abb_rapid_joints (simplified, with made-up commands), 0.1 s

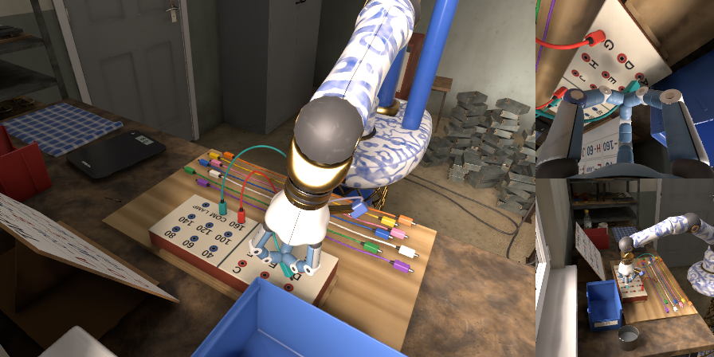R joints -26 52 -24 60 9 76 -7, 629 99 102, -4 -19 -98, 97 24 -9, 1, tips 0 -9 132, 5 3 130, -8 6 133. Torso joints 575. Base. Camera 968 263 521, -71 -41 -58, -52 85 3
MoveAbsJ [-26.0,52.1,-24.2,59.6,8.8,75.6,-7.4], v10, fine, tool0;
g_MoveTo 0.7;
Set_thumb [0.0,-9.2,132.2];
Set_index [5.2,3.0,130.2];
Set_middle [-7.9,5.9,132.6];
Set_torso [575.4];
Set_base [0.0,0.0,0.0];

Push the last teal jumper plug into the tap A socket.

MoveAbsJ [-25.9,51.9,-24.1,60.3,9.0,75.0,-7.6], v30, fine, tool0;
g_MoveTo 0.0;
Set_thumb [0.0,-2.3,127.2];
Set_index [-1.1,-0.4,125.6];
Set_middle [1.5,-1.1,124.9];
Set_base [0.1,0.2,0.0];
